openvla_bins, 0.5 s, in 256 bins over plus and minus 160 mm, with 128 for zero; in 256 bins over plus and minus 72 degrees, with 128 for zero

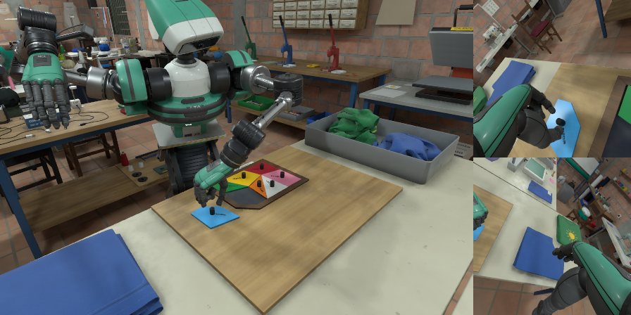R -400 -101 675, 3 90 44, 38 40 -83, 96, tips 15 -12 123, 21 106 124, 4 106 125, -13 107 122, -28 104 102. L -69 121 786, 3 89 45, 99 -9 10, 14, tips 15 -26 124, 15 -67 125, 6 -43 74, -10 -40 66, -21 -39 60. Camera 511, -3 -90 -44

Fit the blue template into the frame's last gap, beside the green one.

128 128 128 128 128 128 255 128 128 128 128 128 128 128 128 128 128 128 128 128 128 128 129 141 133 128 128 128 17 128 125 128 128 132 128 128 127 128 128 128 128 128 127 128
